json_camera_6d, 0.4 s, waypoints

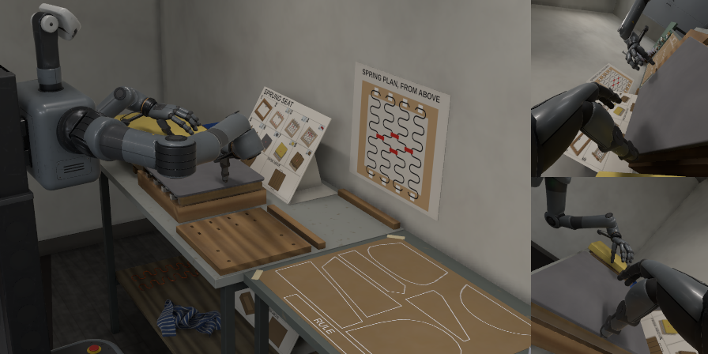R -139 -37 2281, -19 65 74, -38 -74 55, 89, tips 17 -6 124, 28 100 125, 6 100 125, -13 40 66. L -275 -141 2515, 63 74 25, -63 30 72, 89, tips 17 6 124, 28 -100 125, 6 -100 125, -17 -100 121. Base. Camera 960, 1 -93 -38
{"right": {"position": [-0.139, -0.037, 2.281], "rotation": [-0.904, 0.175, -0.391, -0.383, -0.740, 0.553], "gripper": 0.089, "thumb": [0.017, -0.006, 0.124], "index": [0.028, 0.100, 0.125], "middle": [0.006, 0.100, 0.125], "ring": [-0.013, 0.040, 0.066]}, "left": {"position": [-0.275, -0.141, 2.515], "rotation": [-0.458, 0.604, -0.652, -0.631, 0.296, 0.717], "gripper": 0.089, "thumb": [0.017, 0.006, 0.124], "index": [0.028, -0.100, 0.125], "middle": [0.006, -0.100, 0.125], "ring": [-0.017, -0.100, 0.121]}, "base": [0.000, 0.000, 0.000]}

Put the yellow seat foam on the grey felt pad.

{"right": {"position": [-0.178, -0.092, 2.330], "rotation": [-0.907, 0.161, -0.389, -0.372, -0.739, 0.562], "gripper": 0.089, "thumb": [0.017, -0.006, 0.124], "index": [0.028, 0.100, 0.125], "middle": [0.006, 0.100, 0.125], "ring": [-0.013, 0.040, 0.066]}, "left": {"position": [-0.313, -0.197, 2.562], "rotation": [-0.458, 0.605, -0.651, -0.614, 0.314, 0.724], "gripper": 0.090, "thumb": [0.017, 0.007, 0.123], "index": [0.029, -0.100, 0.125], "middle": [0.006, -0.100, 0.125], "ring": [-0.018, -0.100, 0.121]}, "base": [0.000, 0.000, -0.001]}
